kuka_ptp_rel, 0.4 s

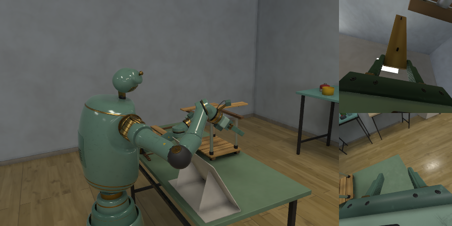R joints 67 75 -30 124 84 -100 -99, 552 -410 364, 78 -17 -60, -21 -98 1, 66. L joints 37 -11 -42 98 -77 -47 85, 600 -25 369, 87 1 50, -1 100 1, 57. Torso joints 239. Base. Camera -222 -1460 828, 36 89 -28, 92 -39 -4

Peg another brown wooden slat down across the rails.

R: PTP_REL {A1 -0.09, A2 0.06, A3 0.03, A4 -0.07, A5 -0.05, A6 0.18, A7 -0.12}
L: PTP_REL {A1 0.04, A2 -0.05, A3 -0.02, A4 -0.11, A5 -0.04, A6 -0.02, A7 0.04}
L: GRIP(46.9)
SET_base({forward 12.5, left -23.6, turn_left 1.25})
